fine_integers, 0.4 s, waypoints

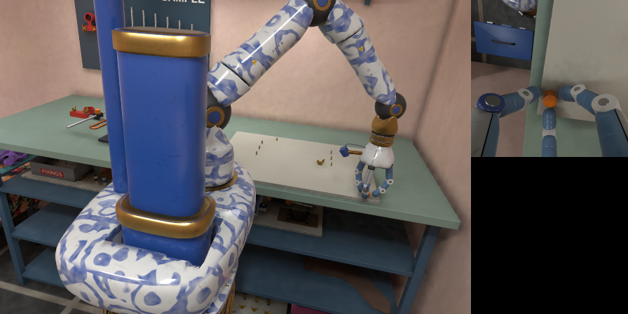R 261 -423 30, 0 1 -100, 93 -36 -1, 27, tips 0 -21 147, 18 11 147, -19 11 146. Base. Camera -657 -234 500, 89 20 -41, 24 -97 6
26112,-42299,3044,-25792,-17742,-100,2650,0,-2109,14676,1819,1094,14705,-1867,1054,14646,0,0,0

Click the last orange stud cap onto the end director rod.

26112,-42304,3057,-25794,-17745,-97,1017,0,-1257,14682,1024,520,14624,-1071,592,14674,1,-11,0
